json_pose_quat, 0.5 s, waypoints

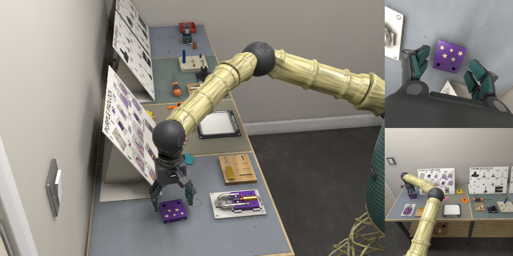R 817 168 52, -1 0 -100, 95 33 -1, 87. Base. Camera 679 1081 930, 7 -83 -56, -100 -8 -1
{"arm": {"position": [0.817, 0.168, 0.052], "rotation": [0.003, -0.580, -0.814, 0.002], "gripper": 0.087}, "base": [0.000, 0.000, 0.000]}

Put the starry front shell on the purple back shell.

{"arm": {"position": [0.818, 0.166, 0.021], "rotation": [0.003, -0.580, -0.814, 0.003], "gripper": 0.084}}
